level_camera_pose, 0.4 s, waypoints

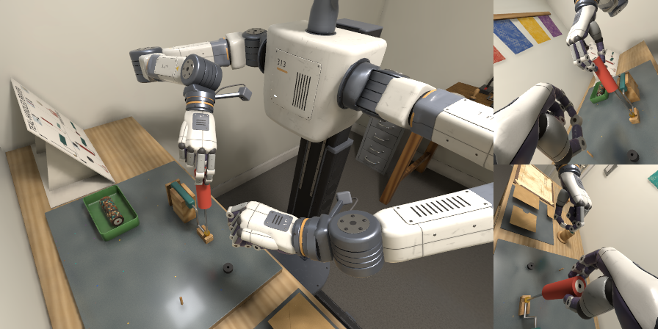R -85 406 477, -13 98 -13, 18 -11 -98, 25, tips 16 28 124, 25 68 125, 5 68 126, -10 43 56, -22 41 51. L 4 439 335, -47 86 22, 78 52 -36, 5, tips 17 -33 106, 18 -61 107, 6 -45 63, -10 -43 56, -22 -42 51. Base. Camera 647, 2 62 79, 100 -4 0
R479602369487598487518489402025t500500500i500500500m500500500r500500500l500500500 L501610334453586522578552464005t500500500i500500500m500500500r500500500l500500500 B500500500

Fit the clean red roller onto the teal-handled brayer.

R479603369487599489518491402010t500511497i499495499m500494498r500500501 L501610334454586522578551464000t501495498i501506497 B500499500
